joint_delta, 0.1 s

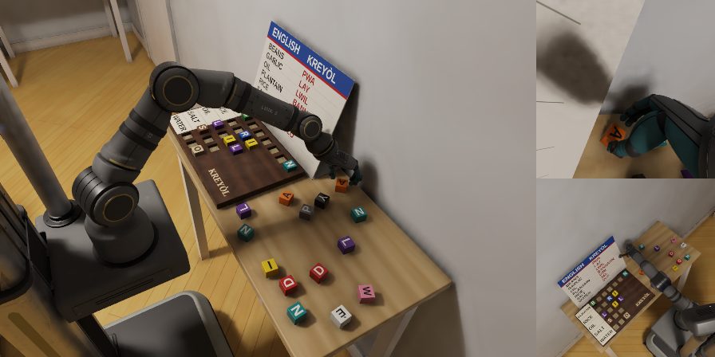R joints -17 41 -28 87 -2 22 50, 627 -72 44, 12 12 -98, 71 -70 0, 37, tips 13 14 105, 18 64 106, 4 64 105. Torso joints 468. Base. Camera 102 -632 755, 34 64 -69, 88 -47 0

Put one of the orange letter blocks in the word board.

R500511501502502489504495t500504500i500496500m500497500 B500500500
